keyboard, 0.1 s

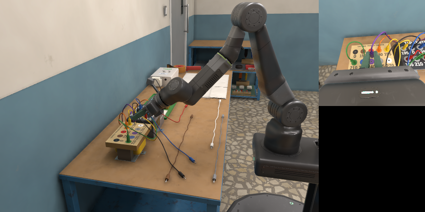R -110 456 1011, -78 58 22, 26 -2 96, 11. Base. Camera 628, -1 38 93, 100 3 0

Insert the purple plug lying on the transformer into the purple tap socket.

> f8 s2 x11
